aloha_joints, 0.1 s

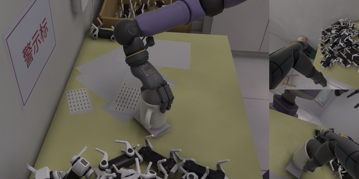R joints 23 48 -13 73 89 -91 -94, 417 -422 103, -1 5 -100, 2 100 5, 74, tips 16 -4 106, 26 86 107, 7 86 107. L joints 68 5 -59 106 28 -114 67, 477 -7 341, 0 0 -100, -100 0 0, 83, tips 17 11 104, 26 -92 107, 7 -92 107. Torso joints 394. Camera 914 69 716, -50 -58 -64, -77 64 2
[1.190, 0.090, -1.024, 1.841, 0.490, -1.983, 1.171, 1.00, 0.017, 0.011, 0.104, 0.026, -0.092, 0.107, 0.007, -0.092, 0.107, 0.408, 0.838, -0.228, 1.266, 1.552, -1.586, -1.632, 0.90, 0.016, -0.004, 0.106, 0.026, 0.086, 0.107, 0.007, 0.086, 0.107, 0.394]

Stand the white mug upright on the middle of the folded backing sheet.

[1.189, 0.091, -1.024, 1.842, 0.490, -1.983, 1.171, 1.00, 0.017, 0.011, 0.104, 0.026, -0.092, 0.107, 0.007, -0.092, 0.107, 0.410, 0.821, -0.238, 1.229, 1.540, -1.572, -1.664, 0.71, 0.015, 0.030, 0.107, 0.026, 0.057, 0.104, 0.007, 0.070, 0.107, 0.394]
